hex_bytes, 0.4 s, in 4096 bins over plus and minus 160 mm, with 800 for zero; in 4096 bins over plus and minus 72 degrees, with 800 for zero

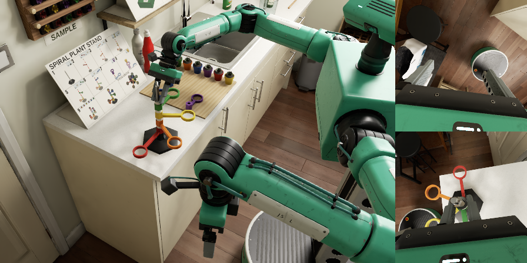R -126 764 977, -27 83 -49, -87 0 49, 23. L 49 644 383, 0 100 0, 18 0 98, 110. Base. Camera 979, 2 69 73, 100 -3 0

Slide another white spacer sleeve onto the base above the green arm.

80A8037ED7FF805800A48800800800800800800000800800800
